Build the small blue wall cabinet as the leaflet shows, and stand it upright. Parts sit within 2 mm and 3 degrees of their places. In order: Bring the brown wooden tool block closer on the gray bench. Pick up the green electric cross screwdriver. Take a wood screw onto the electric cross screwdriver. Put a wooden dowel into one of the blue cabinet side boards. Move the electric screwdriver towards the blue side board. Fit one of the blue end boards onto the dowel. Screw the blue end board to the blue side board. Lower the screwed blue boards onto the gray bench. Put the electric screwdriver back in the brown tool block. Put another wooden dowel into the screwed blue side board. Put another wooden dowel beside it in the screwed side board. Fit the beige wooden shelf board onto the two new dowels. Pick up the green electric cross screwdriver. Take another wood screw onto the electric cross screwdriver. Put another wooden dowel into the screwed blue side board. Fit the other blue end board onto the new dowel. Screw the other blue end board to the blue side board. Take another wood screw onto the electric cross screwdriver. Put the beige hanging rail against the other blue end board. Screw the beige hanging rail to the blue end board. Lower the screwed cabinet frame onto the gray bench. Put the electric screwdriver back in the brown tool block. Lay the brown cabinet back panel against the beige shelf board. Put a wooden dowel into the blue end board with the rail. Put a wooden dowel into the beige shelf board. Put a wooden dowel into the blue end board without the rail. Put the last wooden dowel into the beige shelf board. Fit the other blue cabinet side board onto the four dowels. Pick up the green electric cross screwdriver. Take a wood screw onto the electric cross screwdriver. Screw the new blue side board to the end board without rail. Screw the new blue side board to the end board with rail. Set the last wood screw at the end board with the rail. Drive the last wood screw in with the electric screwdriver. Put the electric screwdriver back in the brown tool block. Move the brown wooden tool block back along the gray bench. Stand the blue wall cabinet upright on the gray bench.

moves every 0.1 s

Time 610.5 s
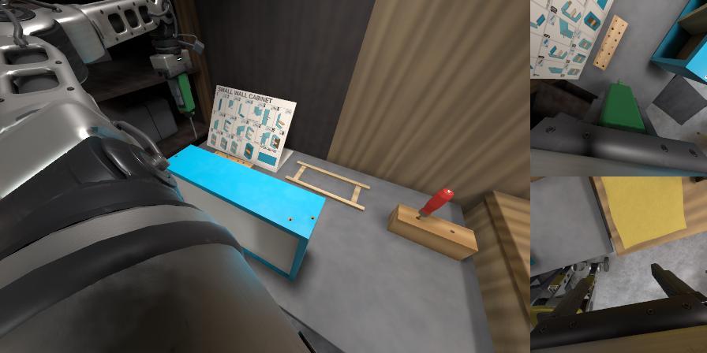C544 R614554219501600499582499443110e602523152 L434559398500600499477499403042e418513328 E550544

L510520515
L510520514
L511524514
L513530514e517496511
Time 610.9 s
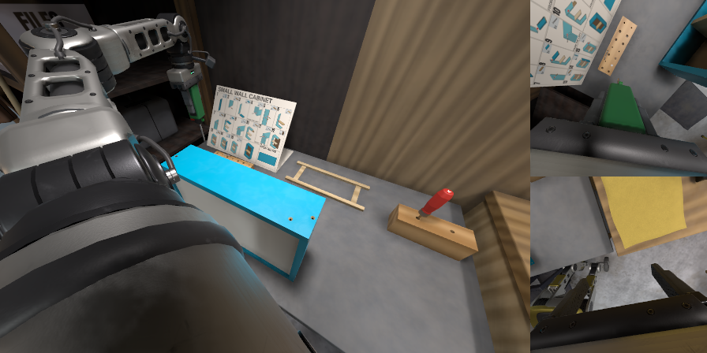C544 R614554219501600499582499443110e602524152 L438567403500600500477500403042e423518334 E550544

L514533514e522491512
L514532513e525493514
L514530511
L511523509
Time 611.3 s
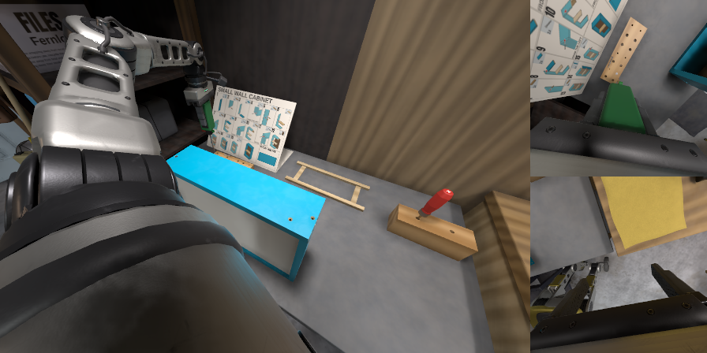C544 R614555219501600499582499443110e602524152 L443582409500600500477500403042e433516339 E550544

L506512504
hold
hold
hold
